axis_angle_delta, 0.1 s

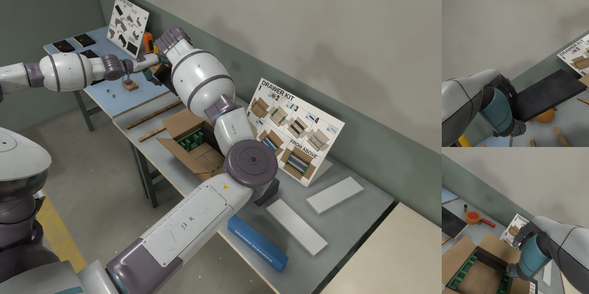R 764 255 377, 0 0 -100, 100 0 0, 46, tips 21 25 153, 30 91 154, 6 91 154. L 817 619 244, 59 -5 -80, -80 6 -60, 68, tips 22 -14 153, 29 -101 155, 6 -102 154. Base. Camera 204 -479 1009, 46 53 -71, 75 -66 0

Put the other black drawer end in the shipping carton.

right position: 0.0 0.0 -0.1; gripper: 4.6; thumb: 0.0 0.0 0.0; middle: 0.0 0.0 0.0
left position: -0.2 -0.9 0.6; rotation: -0.07 -1.00 0.00 2.5; gripper: 5.3; thumb: 0.3 -3.4 -0.6; index: -0.1 2.1 -0.3; middle: 0.0 1.1 -0.2
base: 0.0 0.0 0.0
